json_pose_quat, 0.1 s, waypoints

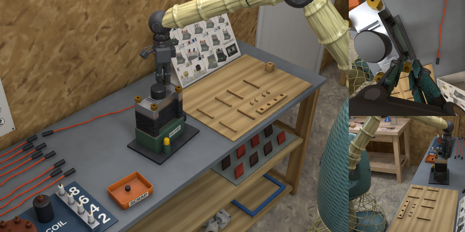R 832 -36 240, -1 0 -100, 63 -78 0, 22. Camera 92 1217 1197, 38 -69 -62, -88 -48 -1
{"arm": {"position": [0.832, -0.036, 0.240], "rotation": [0.001, -0.943, -0.334, 0.003], "gripper": 0.022}}

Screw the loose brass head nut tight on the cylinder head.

{"arm": {"position": [0.832, -0.036, 0.241], "rotation": [-0.002, -0.945, -0.326, 0.002], "gripper": 0.034}}
